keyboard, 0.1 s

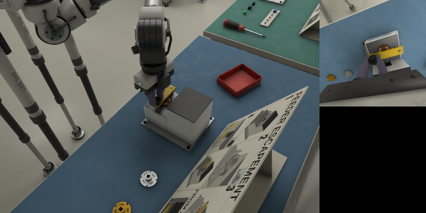R -40 547 505, -1 100 0, 66 1 75, 23. Camera 660, -4 75 66, 100 5 0

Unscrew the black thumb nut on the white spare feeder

> q13 x10
